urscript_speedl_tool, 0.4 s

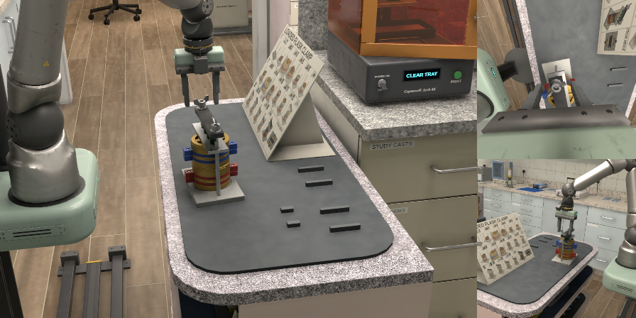R -100 537 1421, 0 100 0, 99 0 15, 57. Base. Camera 741, -1 44 90, 100 3 0

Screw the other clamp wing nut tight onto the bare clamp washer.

speedl(in_tool([0.001, -0.001, 0.002, -0.01, 0.01, -2.03]), a=5)
rq_move(123)
set_base([0.000, 0.000, 0.000])
